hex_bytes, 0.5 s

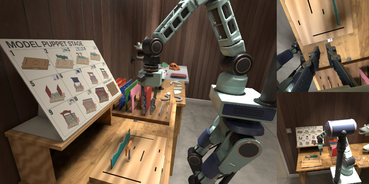R 55 302 623, -1 100 0, -96 -1 28, 20. Base. Camera 448, 1 33 94, 100 -3 0

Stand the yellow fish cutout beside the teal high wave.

22E70271780680B7E5DAE800800800
